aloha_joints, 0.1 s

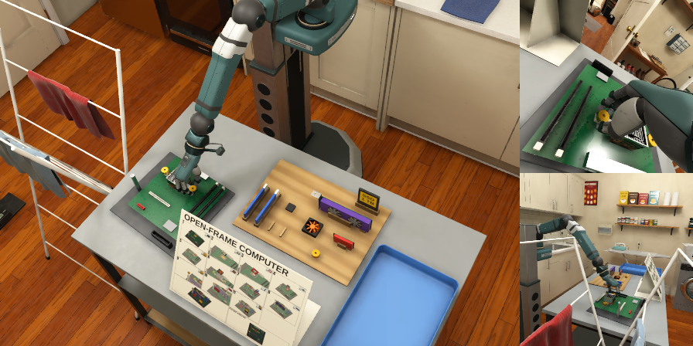R joints 97 63 76 4 12, 0 -700 50, 12 -4 -99, -27 -96 0, 17, tips 12 33 124, 26 64 126, 7 67 125. Torso joints 750. Base. Camera 848 -1329 1547, -38 43 -82, 83 55 -9
[1.687, 1.098, 1.319, 0.065, 0.202, 0.18, 0.012, 0.033, 0.124, 0.026, 0.064, 0.126, 0.007, 0.067, 0.125, 0.750, 0.000, 0.000, 0.000]

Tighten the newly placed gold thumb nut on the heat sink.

[1.694, 1.097, 1.322, 0.064, 0.201, 0.25, 0.011, 0.029, 0.124, 0.026, 0.066, 0.125, 0.007, 0.073, 0.125, 0.750, 0.000, 0.000, 0.000]
